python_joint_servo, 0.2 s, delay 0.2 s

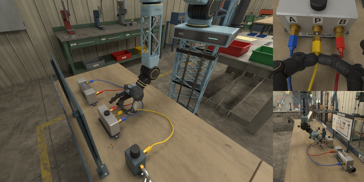R joints 5 63 1 119 10 -45 88, 736 -79 905, 67 -16 -73, -23 -97 1, 0, tips 0 -14 159, 30 95 176, 0 7 162, -30 95 176. Torso joints 739. Base. Camera 1070 328 1439, -60 -53 -60, -66 75 -1
arm.servo_j([0.089, 1.098, 0.022, 2.074, 0.177, -0.790, 1.536])
arm.gripper.move(0.000)
arm.move_thumb(0.000, -0.014, 0.159)
arm.move_index(0.030, 0.095, 0.176)
arm.move_middle(0.000, 0.007, 0.162)
arm.move_ring(-0.030, 0.095, 0.176)
torso.move(0.739)
base.move(0.000, 0.000, 0.000)

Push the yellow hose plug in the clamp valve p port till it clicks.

arm.servo_j([0.093, 1.103, 0.021, 2.022, 0.181, -0.742, 1.526])
arm.move_thumb(0.000, 0.013, 0.137)
arm.move_index(0.030, 0.095, 0.177)
arm.move_middle(0.000, -0.033, 0.123)
